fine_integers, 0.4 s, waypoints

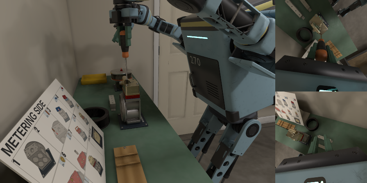R 466 -282 1212, 54 35 -77, 54 -84 0, 20. L 459 23 1219, 0 0 -100, -59 81 0, 29. Base. Camera 556 734 1276, -19 -92 -35, -98 21 -3
46598,-28176,121227,-26709,-7802,-9736,1953,45878,2320,121884,9686,-29837,19,2888,0,0,0

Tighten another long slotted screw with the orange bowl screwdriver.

46620,-28171,121255,-26708,-7802,-9741,1953,45918,2156,121956,22366,-21949,129,1111,16,3,-1
